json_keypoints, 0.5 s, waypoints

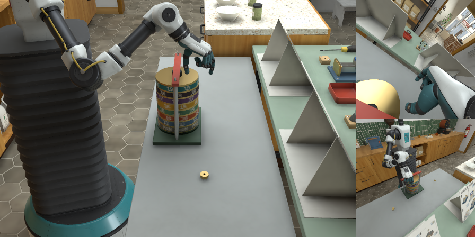R 488 -425 274, -1 -1 -100, 95 -31 0, 43, tips 15 7 125, 15 85 125, 6 44 74, -10 40 66, -21 39 60. Base. Camera 119 -1619 878, 20 82 -54, 97 -25 -2
{"arm": {"points": [488.3, -424.2, 394.0, 457.8, -415.2, 274.1, 517.4, -434.9, 273.9], "thumb": [14.6, 6.8, 124.6], "index": [14.7, 85.3, 125.4], "middle": [6.3, 44.0, 74.2], "ring": [-9.6, 40.3, 65.9], "little": [-21.0, 38.7, 59.9]}, "base": [0.0, 0.0, 0.000]}

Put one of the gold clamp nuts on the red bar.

{"arm": {"points": [518.1, -473.4, 332.0, 494.6, -465.8, 211.9, 541.9, -482.8, 212.1], "thumb": [14.6, 13.7, 124.8], "index": [14.7, 75.4, 125.5], "ring": [-9.6, 40.4, 65.4], "little": [-21.0, 38.7, 58.9]}, "base": [0.0, 0.2, 0.000]}
